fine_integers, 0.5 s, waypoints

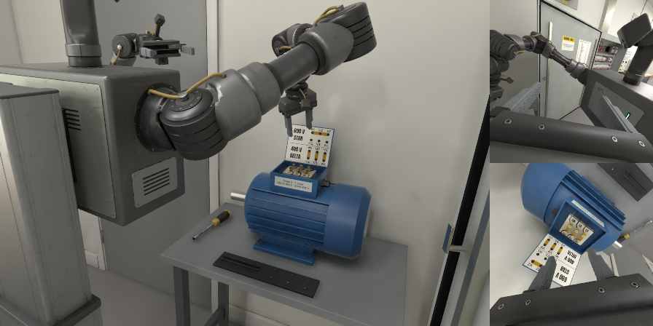R 621 -244 443, 37 1 -93, -74 61 -29, 60. L 370 61 673, -46 -89 -7, -88 46 -6, 110. Base. Camera -394 -632 701, 81 47 -33, 51 -86 2
62076,-24358,44280,-12388,24983,-2234,6026,36982,6081,67294,8450,-14925,8716,11000,0,0,0

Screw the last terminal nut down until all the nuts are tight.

done
